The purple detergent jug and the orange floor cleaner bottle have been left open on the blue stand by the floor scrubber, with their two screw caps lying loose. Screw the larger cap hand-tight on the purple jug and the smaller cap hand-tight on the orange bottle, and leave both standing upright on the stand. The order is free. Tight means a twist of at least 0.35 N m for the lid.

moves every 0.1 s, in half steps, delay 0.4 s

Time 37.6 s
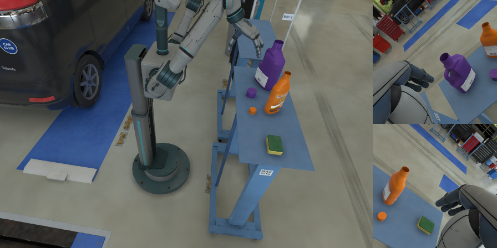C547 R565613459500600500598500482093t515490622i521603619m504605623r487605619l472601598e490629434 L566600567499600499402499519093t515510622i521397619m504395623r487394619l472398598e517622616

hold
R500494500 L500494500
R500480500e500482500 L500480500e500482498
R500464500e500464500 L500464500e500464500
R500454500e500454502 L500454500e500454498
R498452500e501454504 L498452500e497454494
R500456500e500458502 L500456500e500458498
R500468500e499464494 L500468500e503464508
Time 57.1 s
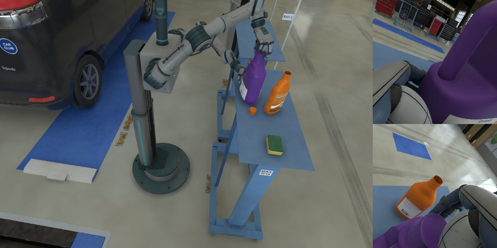C547 R603644510500600500558500418050t516511623i524575623m507576624r492529564l483531557e519614483 L601699522503540409400500497079t515496623i521401621m504403623r488405620l472397597e534673640

hold
R500500500500500500500
hold
hold
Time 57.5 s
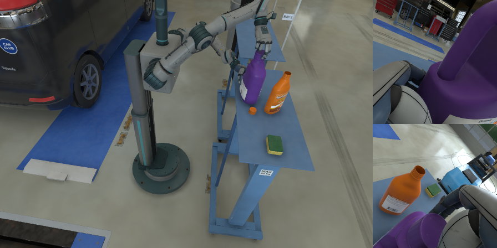C547 R603644510500600499524499403050t517511623i524575623m507576624r492529564l483531557e522619495 L601699522503540409400500497079t515496623i521401621m504403623r488405620l472397597e534673640

hold
Rt501519496i498487498m499486496
Rt501508499i499494500m500494499r500500499
Rt500499500i500501500m500501500r500500499l499500500
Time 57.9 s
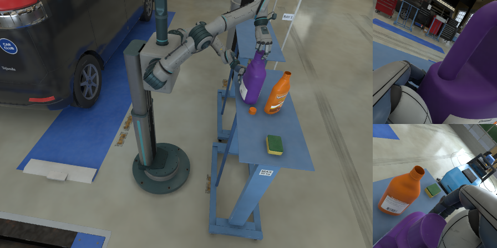C547 R603644510500600499523499403050t517511623i524575623m507576624r492529564l483531557e522619495 L601699522503540409400500497080t515496623i521401620m504403623r487405620l472397597e534673640

Rt500497500i500502500m500503500r499500500l499500500
Rt500495500i500504500m500504500r499500500l501500500
Rt500490499i500513500m500513499r500500504l501500502
Rt499496499i500514499m500513498r500499506l501499506
Rt499500499i500508499m500507499r500501509l500501510
R500500500500498500500t499504500i500501500l500501507
R500500502500480500500m500498500r499501505l500501504
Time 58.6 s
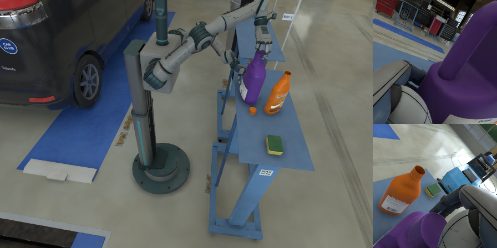C547 R603644510500600499524499403058t516507623i524579623m506581624r492529564l482531556e522619495 L601699522503540409400500497080t515496623i521401620m504403623r487405620l472397597e534673640

R499498504500456502500r499501503l500501502
R498498502502432502500t500501500m500499500r499501503l500501502e476466409
R498498502502412500500l500501502
R500498500502404498500r500501502l500501502e486500372
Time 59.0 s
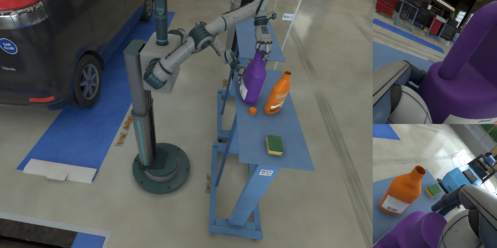C547 R603644510500600499524499403071t515505622i524590623m506590623r492529573l482531565e522619495 L601699522503540409400500497080t515496623i521401620m504403623r487405620l472397597e534673640

R498498502502402498500l500501502
R500500500502402500500e504540390
R500500500500404500500l500500503
R500502498500404500500e515562420
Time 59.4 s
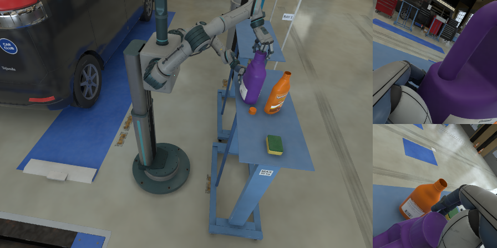C547 R603644511499600499572500431067t515507622i524589623m506589623r491531577l482532567e518612478 L601699522503540409400500497080t515496623i521401620m504403623r487405620l472397597e534673640

R500502498502402500500
R501504496502402502500e526566459
R500504498500402502500
R500504500500402502500e538554508
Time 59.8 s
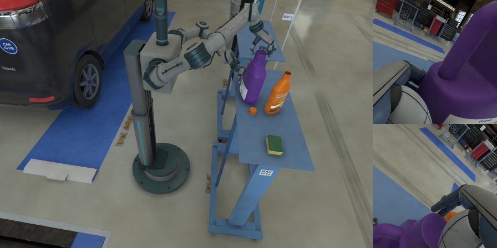C547 R603643512500600499599500488067t515507622i524589623m506589623r491531578l482533569e518619455 L601699522503540409400500497080t515496623i521401620m504403623r487405620l472397597e534673640

R500502500500404502500
R502504498500402502500
R500502498500404502500e543514584
R500504500500418502500 Lt501458490
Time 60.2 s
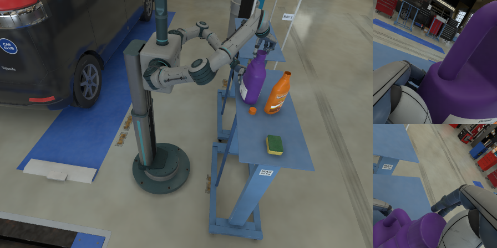C547 R602643511501600499577500564067t515507622i524589623m506589623r491531578l482532570e523632446 L601699522503540409400500497080t515496623i521401620m504403623r487405620l472397597e534673640

R500504502500438502500
R500500500498464500500
R498500500498486500500
hold
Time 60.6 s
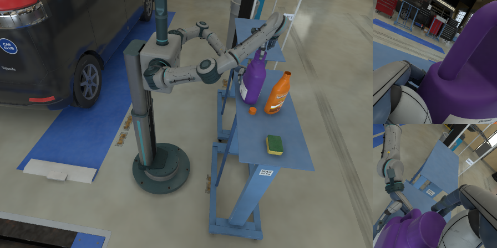C547 R602643511501600500516499599067t515507622i524589623m506589623r491531578l482532570e532638457 L601699522503540409400500497080t515496623i521401620m504403623r487405620l472397597e534673640

hold
hold
hold
hold
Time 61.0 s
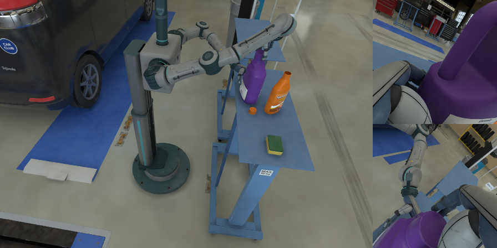C547 R603644511500600501494499600067t515507622i524589623m506589623r491531578l482532570e535636472 L601699522503540409400500497080t515496623i521401620m504403623r487405620l472397597e534673640

R502502500
hold
hold
R500500500
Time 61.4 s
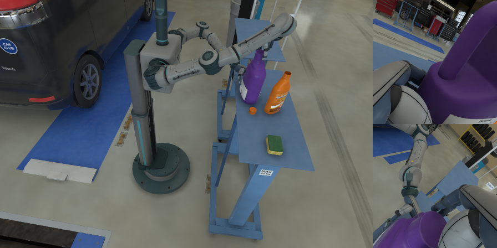C547 R602644511500600500494500600067t515507622i524589623m506589623r491531578l482532570e535636472 L601699522503540409400500497080t515496623i521401620m504403623r487405620l472397597e534673640

hold
R498498498
R497498494
R495500493
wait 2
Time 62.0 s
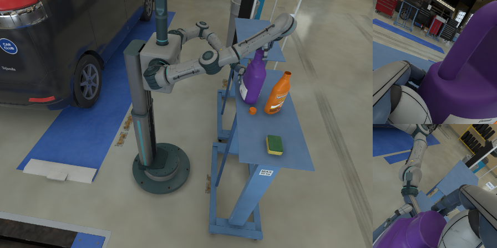C547 R603644512500600500494500600067t515507622i524589623m506589623r491531578l482532570e535636473 L601699522503540409400500497080t515496623i521401620m504403623r487405620l472397597e534673640

hold
Rt500505500i500497500m500495500
hold
R500500498i500496500m500495500
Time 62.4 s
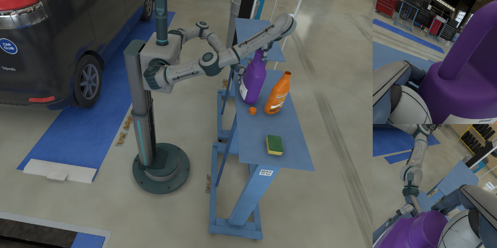C547 R602644511500600500494500600067t515507622i524589623m506589623r491531578l482532570e534637470 L601699522503540409400500497080t515496623i521401620m504403623r487405620l472397597e534673640

Ri500496500m500495500
Rt500501500i500495500m500495500
Rt500502500i500495500m499500500
Rt500503500i500495500m500501500
Rt500503500i500501500
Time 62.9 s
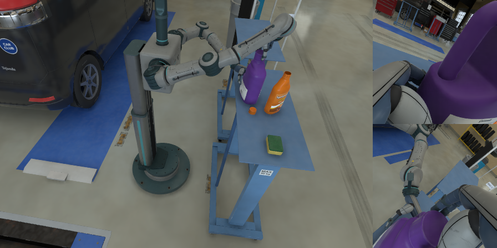C547 R602644511500600500494500600060t515510622i524586623m506585623r491531578l482532570e534637470 L601699522503540409400500497080t515496623i521401620m504403623r487405620l472397597e534673640

Rt500503500
Rt500510498i499493500m500494499r500500498l501500500
Rt502526494i498483499m500485497r500499496l501499497
Rt504539486i498474497m499477494l501499496
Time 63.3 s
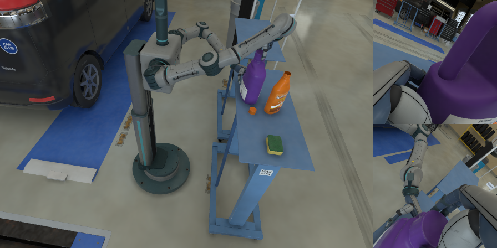C547 R602644511500600500494500600055t515514622i524583623m506584623r491531578l482532570e534637470 L601699522503540409400500497080t515496623i521401620m504403623r487405620l472397597e534673640

R500500500500510500500t504540485i498475496m499477494r500499496l501499496
R502500500500536500500t504541485r500499496l502499496
R500498498500564500500t504541484r500499496l502500496e478514406
R500498498500588498500r500499496l501500496
R500498498502604498500r500499496l501499496e455490412
R500498498502610498500r500499496l500499496
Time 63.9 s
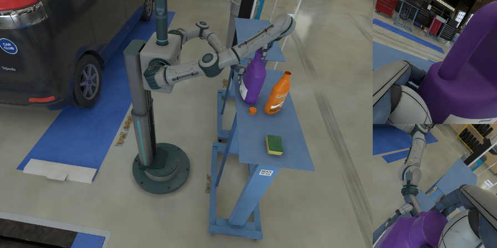C547 R602644511500600500500500600049t515516622i525579623m505581623r491530575l483531566e534637468 L601699522503540409400500497080t515496623i521401620m504403623r487405620l472397597e534673640

R500498498502610498500r500499496l500500497e454454467
R500498500502610498500r500499496
R500498500502610498500r500500496l500501499e468434524
R500496498500610498500
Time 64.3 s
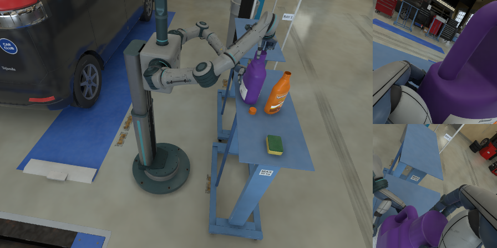C547 R602644511500600499562501578049t515516622i525580623m505581623r492529571l484530560e527637449 L601699522503540409400500497080t515496623i521401620m504403623r487405620l472397597e534673640

R500496498500600498500r500500497l500500499e481438568 Lt502458490i499519503m500520499r501508501
R500496498499576496500
R500496498500552498500i496476496r500500497
R500496498500538498500
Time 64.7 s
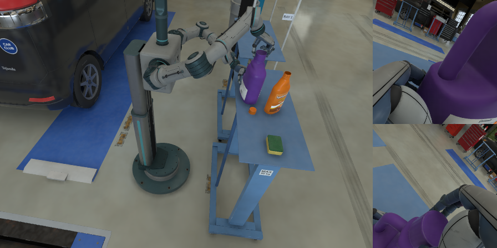C547 R602644511499600500600501509049t515516622i525580623m505581623r492528567l483531557e519626448 L601699522503540409400500497080t515496623i521401620m504403623r487405620l472397597e534673640

R500496498500532498500
R498496498500528498500e503490530
R497496496498526500500t509541484m500478494
R497496496498520500500
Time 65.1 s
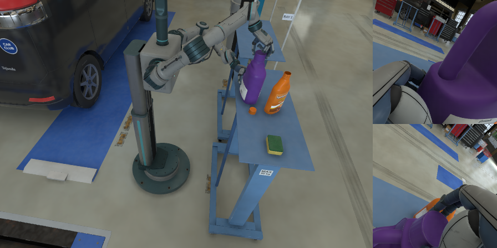C547 R602645511499600500591501458049t513516622i525579623m506581623r492528565l483531556e516615461 L601699522503540409400500497080t515496623i521401620m504403623r488405620l472397597e534673640

R498496498500512498500t512541484
R498496498500510498500
R497496496500512500500
R499496496500512500500t513542484
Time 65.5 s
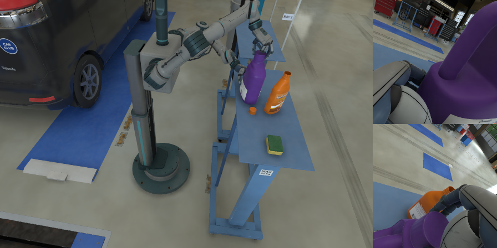C547 R602644511499600500581500441049t510516622i525579623m506581623r492528564l483531556e516613467 L601698522502540409400500498080t515496623i521401621m504403623r488405620l472397597e534673640

R500496498500512500500
R498496498500512500500t514542483
R498496498500512500500
R498498498500498500500 L498498498500500500500
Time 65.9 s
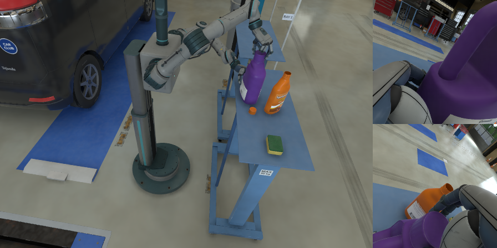C547 R602644511500600500577500436049t510516622i525579623m507581623r492528564l483531556e516612470 L601699522502540409400500498080t515496623i521401621m504403623r488405620l472397597e534673640

Rt515542483
hold
hold
hold
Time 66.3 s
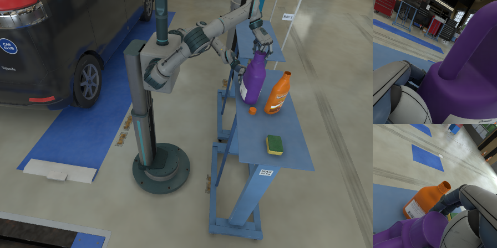C547 R602645511500600500573500431049t511516622i525579623m507581623r492528564l483531556e516612473 L602699522502540409400500498080t515496623i521401620m504403623r488405620l472397597e534673640

R498498500t510531490i497483498m499484496
Rt503510499i499495500m500495499r500500499
Rt500499500i500501500m500501500r500500499
Rt500497500i500503500m500503500r499500500
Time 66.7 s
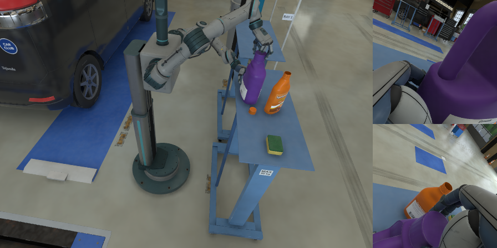C547 R602645511499600500575500434049t513516622i525579623m507581623r492528564l483531556e516612472 L602699522501540409400500499080t515496623i521401620m504403623r488405620l472397597e534672640

Rt501494499i500505500m500505500r500500501l500500501
Rt502485499i499514499m500514500r500501505l500500505
Rt502489500i498514498m500511500r500501505
Rt502495500i498506499m500504500r500501504l500501510
R498496498i499499500m500497500r499502506l500500505
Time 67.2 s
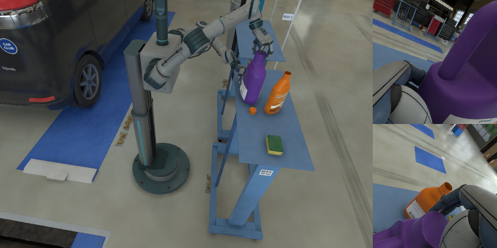C547 R602644511499600500575500434054t512513622i526581623m507583623r492528565l483531556e516612472 L601699522502540409400500498079t515496623i521401620m504403623r488405620l472397597e534672640

R497476496502500500500t500502500l500500506
R496462489506498497500r500501503l500500505 L502498502
R493478469517494491500t500501500r500501503 L511498514500498500500
R489508449526492485500e472508395 L523498529500494500500
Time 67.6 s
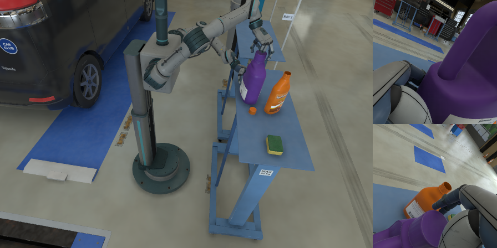C547 R602644511500600500574500433078t514502622i524595622m507595623r492529570l483531561e516612472 L601699522502540409400500498079t515496623i520401620m504403623r488405620l472397597e534673640

R488534439530490483500r500500502l500501502e466524374 L540498544502488498500
R490550441530490483500e462538375 L550498554500486500500
R491558445530490483500e462550383 L553498564500486500500
R489558449530490483500l500501502e459562391 L554498566500486500500
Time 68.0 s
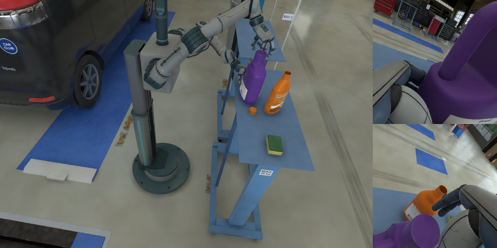C547 R602639509501600503575501434073t515503622i524592622m507591623r491531575l482531567e513611468 L602699522502540408400500498079t515497623i521401621m504403623r488405620l472397597e534672640

R487560447530490483500e455572400 L553498564500484500500
R488558443528490483500e453576413 L551498560500484498500
R490562443528490483500e448582422 L551498560500486498500
R493562444530490483500e446586432 L551498560500486500500
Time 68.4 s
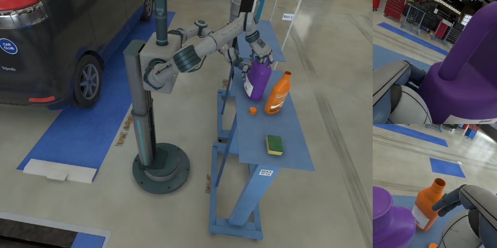C547 R600648496514595528581505441072t515504622i524592622m507591623r491531578l482531569e506618441 L611699532509540409400500490079t515497623i521402621m504404623r488406620l472397597e531671643

R499562443530490485500 L546498555500486500500
R506560440530490485500 L538498546500488500500
R516562440530490483500 L528498536500492500500
R528562438530490483500 L521498527502494500500
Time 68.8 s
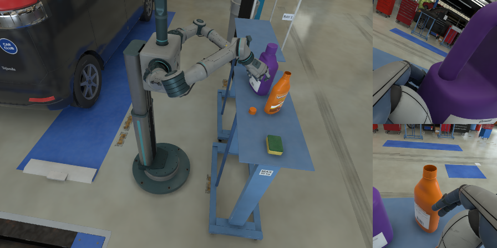C547 R597661485523584549586506449072t515504622i524592622m507591623r491531578l482532570e495634422 L621699544518540410402500481079t515497623i521402621m504404623r488406620l472397597e529670644

R540562436530490485500 L513498514
R548558437528492485500
R549552443524494486500
R545542452520494486500
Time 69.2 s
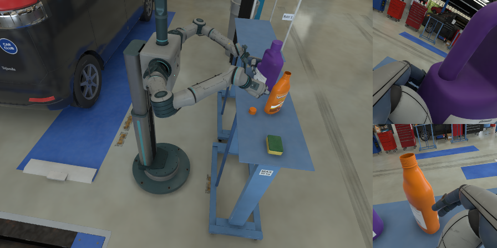C547 R599673473528568568590505457072t515504622i524592622m507591623r491531578l482532570e484651412 L629699553524540412403500474079t515497623i521402621m504404623r488406620l472397597e528669644

R533532466514496489500
R522524476511498492500
R510510490505498495500
hold
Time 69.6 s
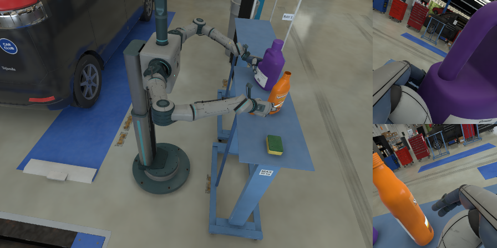C547 R608685460530549582593504464072t515504622i524592622m507591623r491531578l482532570e485660411 L631699555525541412404500473079t515497623i521402621m504404623r488406620l472397597e529669644

R500498500
hold
hold
Rt500494501i500508498m499504499r500501501
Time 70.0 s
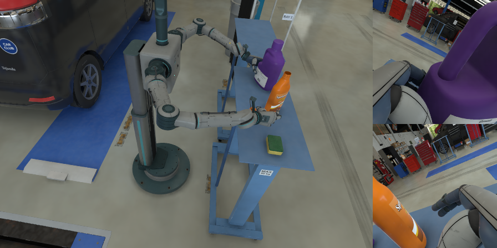C547 R613690454530540586594501466072t515504622i524592622m507591623r491531578l482532570e489666412 L631699555525541412404500473079t515497623i521402621m504404623r488406620l472397597e529669644

Rt499480499i499522492m499516496r498511518l499503508
Rt499468492i498531484m498530488r495543536l493523528 Lt501458490i501517503m501519500r500507501
Rt499468485i498532478m498534482r493583527l488561528
Rt499478485i498519484m498524486r497587505l486581505
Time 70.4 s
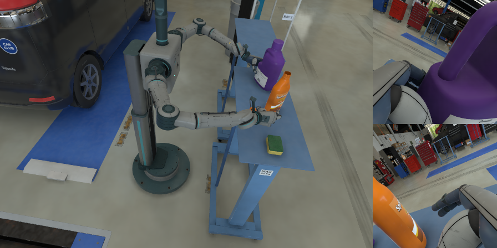C547 R613690454531540586594501466072t515504622i524592622m507591623r491531578l482532570e489666412 L631699555525541412404500473079t515497623i521402621m504404623r488406620l472397597e529669644

Rt499489489i499509491m499513491r500557490l491570481
Rt501496494m500506495r503522490l497535480
Rm500503497r502510493l502511488
Rt502506504i500492507m500492507r501497504l505493508 Lt500469495i500512502m500513500r500505501
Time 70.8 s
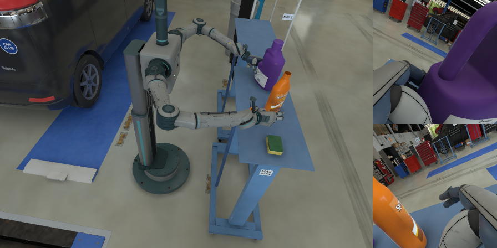C547 R613690454531540586594501466093t514474616i522621608m505618613r486569613l476553597e489666412 L631699555525541412404500473080t515497623i521401621m504404623r487406620l472397597e529669644

Rt501509509i500487511m500488511r500491508l504490510 Lt500491500i500503501m500504500r500501500
Rt500512509i500487510m500488510l502490510 Lt500501500i500499500m500499500r500499500l500499499
Rt500511507i500487509m500487509r500489509l501489509 Lt500503500i500496499m500497500r500497500l500496498
Rt500511506i500488508m500487508r500489507l500489508 Lt500505499i500495498m500494500r500495500l500494496
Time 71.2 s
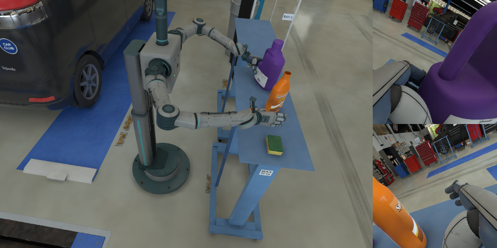C547 R613690454531540586594501466093t514463605i521630599m504632603r487627603l467620582e489666412 L631699555525541412404500473080t515497623i521401621m504404624r487406620l472397597e529669644

Rt500510505i500490507m500488508r500488507l500490507 Lt501520495i500481490m500481493r500482494l498485487
Ri500490506m500489505r500486505 Lt501520494i500490494m500485494r500486496l498489490
Rt500505501i500489505m500489503r500489503 Lt500512496i500495497m500493497l500495495
Rt500504502i500495502m500495501l501498501 Lt500501499i500504501l501503503
